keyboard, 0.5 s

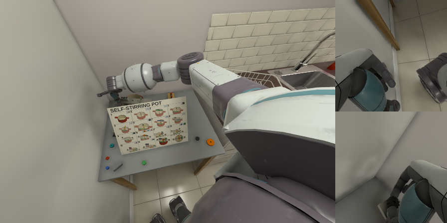R -390 643 635, -2 100 2, -51 -3 86, 8, tips 22 37 133, 27 76 135, 9 56 79. L -200 971 -177, 27 89 -36, 53 -45 -72, 30, tips 21 -33 153, 30 -83 154, 6 -83 155. Base. Head -36 51. Camera 1532, 0 78 63, 100 0 0

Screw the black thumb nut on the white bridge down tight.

R> d1 e4 x8 thumb 1 1 -1
